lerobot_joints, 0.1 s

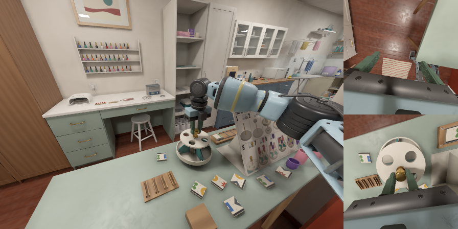R joints 135 43 -96 77 99 -96 -147, 599 -313 160, 0 0 -100, 1 -100 0, 28. L joints 139 91 -87 127 -77 107 -142, 344 429 169, 1 0 -100, 0 -100 0, 110. Torso joints 360. Base. Camera 215 -34 473, 83 -33 -44, -37 -93 0
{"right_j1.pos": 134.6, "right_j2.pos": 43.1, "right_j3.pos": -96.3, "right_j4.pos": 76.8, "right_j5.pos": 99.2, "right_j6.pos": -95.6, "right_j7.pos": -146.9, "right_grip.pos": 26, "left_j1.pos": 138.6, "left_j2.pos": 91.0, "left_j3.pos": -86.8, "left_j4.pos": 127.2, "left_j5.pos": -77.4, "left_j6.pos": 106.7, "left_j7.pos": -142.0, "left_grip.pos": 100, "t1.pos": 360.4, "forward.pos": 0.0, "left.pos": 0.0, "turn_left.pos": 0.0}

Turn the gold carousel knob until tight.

{"right_j1.pos": 134.7, "right_j2.pos": 43.2, "right_j3.pos": -97.3, "right_j4.pos": 77.0, "right_j5.pos": 99.5, "right_j6.pos": -94.9, "right_j7.pos": -120.0, "right_grip.pos": 0, "left_j1.pos": 138.4, "left_j2.pos": 91.1, "left_j3.pos": -87.0, "left_j4.pos": 127.3, "left_j5.pos": -77.6, "left_j6.pos": 106.5, "left_j7.pos": -142.0, "left_grip.pos": 100, "t1.pos": 362.1, "forward.pos": -0.1, "left.pos": 0.0, "turn_left.pos": 0.0}
